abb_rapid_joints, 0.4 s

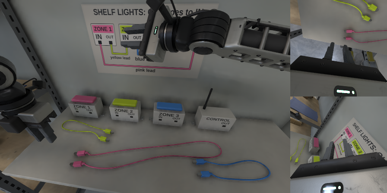R joints 102 42 -84 115 48 -28 1, 501 25 390, 61 78 -12, 52 -28 81, 28. L joints 126 67 -123 123 102 -83 40, 357 280 146, -1 -1 -100, -18 -98 1, 28. Torso joints 363. Base. Head -3 36. Camera 127 -5 452, 81 -4 -59, -5 -100 0
T_ROB_R: MoveAbsJ [101.6,41.7,-83.7,114.9,48.2,-27.9,1.0], vmax, fine, tool0;
T_ROB_R: g_MoveTo 28.3;
T_ROB_L: MoveAbsJ [125.8,67.4,-123.2,122.7,101.8,-83.4,40.5], vmax, fine, tool0;
T_ROB_L: g_MoveTo 28.3;
Set_torso [363.4];
Set_base [0.0,0.0,0.0];
Set_head [-3.1,36.1];

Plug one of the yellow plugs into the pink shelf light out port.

T_ROB_R: MoveAbsJ [97.5,43.5,-81.7,118.5,57.3,-47.9,27.1], vmax, fine, tool0;
T_ROB_L: MoveAbsJ [125.8,67.4,-123.2,122.6,101.8,-83.4,40.5], vmax, fine, tool0;
